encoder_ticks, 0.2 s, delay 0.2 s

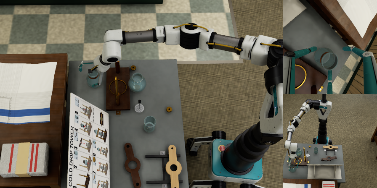R joints 77 23 -65 37 -123 64 -97, 864 -239 77, 42 -6 -90, 31 -93 21, 102, tips 0 -58 200, 49 29 200, -49 29 200. Torso joints 304. Camera 561 590 1614, 2 -44 -90, -99 -10 3
2926,2308,1310,2473,645,2779,944,102,0,-58,200,49,29,200,-49,29,200,304

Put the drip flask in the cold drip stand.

2929,2313,1308,2486,645,2787,950,103,0,-58,200,50,29,200,-50,29,200,305
